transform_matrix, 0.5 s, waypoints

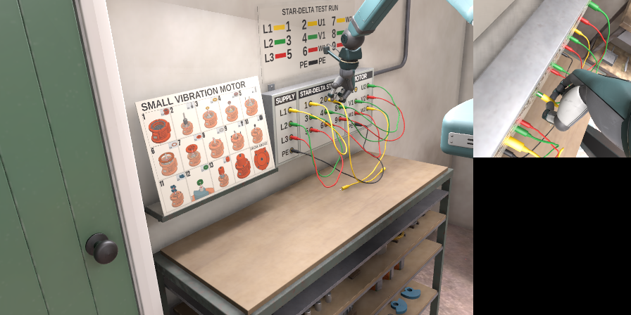R 645 -149 1160, 28 54 -80, -2 -83 -56, 1, tips 18 35 106, 19 56 108, 6 45 62. Camera -183 1025 1472, 72 -61 -33, -66 -74 -9
matrix: 0.961 -0.018 0.276 0.645 -0.170 -0.825 0.538 -0.149 0.218 -0.564 -0.796 1.160; gripper: 0.001; thumb: 0.018 0.035 0.106; index: 0.019 0.056 0.108; middle: 0.006 0.045 0.062

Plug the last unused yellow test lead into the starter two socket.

matrix: 0.961 -0.018 0.278 0.650 -0.170 -0.827 0.535 -0.150 0.220 -0.561 -0.798 1.163; gripper: 0.000; thumb: 0.019 0.042 0.103; index: 0.019 0.049 0.104; middle: 0.006 0.044 0.063
